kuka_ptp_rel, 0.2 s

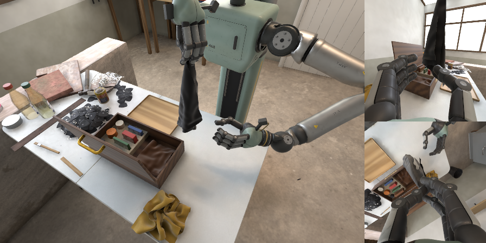R joints 148 -1 -107 72 -71 54 100, 503 107 448, 19 23 -95, 26 92 28, 0, tips 0 -4 144, 23 0 145, 0 12 149, -23 0 145. L joints 26 85 -71 122 40 32 158, 482 220 202, 55 -80 25, -82 -57 -1, 34, tips 0 27 145, 23 -25 146, 0 -25 147, -23 -25 147. Torso joints 584. Base. Camera 885 418 729, -49 -46 -74, -64 77 -4

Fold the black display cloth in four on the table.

R: GRIP(0.5)
L: PTP_REL {A1 -0.11, A2 0.00, A3 -0.07, A4 0.52, A5 0.12, A6 -0.78, A7 -0.45}
